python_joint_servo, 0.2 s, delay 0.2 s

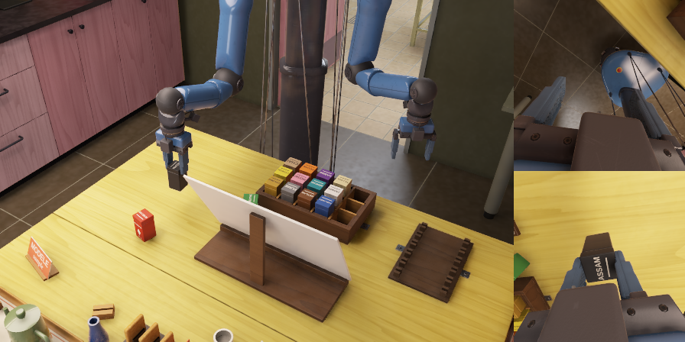R joints 24 7 105 0 -111 0, 435 -374 140, 0 -1 -100, -41 -91 1, 43. L joints 29 -15 125 0 -110 -30, 300 340 127, 0 0 -100, 0 -100 0, 94. Torso joints 824. Base. Camera 1692 -43 1074, -80 -6 -60, -7 100 0
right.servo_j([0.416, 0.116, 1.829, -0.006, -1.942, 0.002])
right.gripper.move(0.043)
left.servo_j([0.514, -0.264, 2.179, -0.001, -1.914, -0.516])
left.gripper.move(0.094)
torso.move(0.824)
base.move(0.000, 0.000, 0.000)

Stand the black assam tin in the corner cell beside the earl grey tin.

right.servo_j([0.196, 0.060, 1.995, 0.000, -1.985, 0.519])
right.gripper.move(0.034)
